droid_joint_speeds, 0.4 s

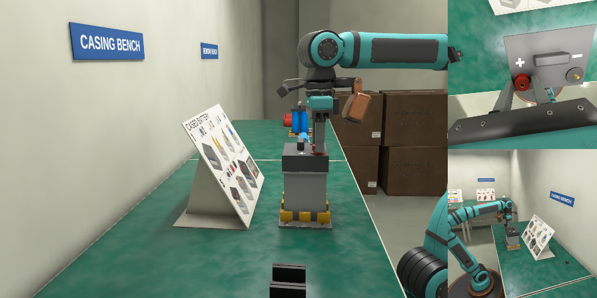R joints -26 -24 112 0 93 -164, 369 148 197, 0 1 -100, 17 -99 -1, 36. Camera 350 1092 403, 25 -94 -22, -97 -25 -4

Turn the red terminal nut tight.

[0.00, 0.00, 0.00, 0.00, 0.00, -0.02, 1.00]
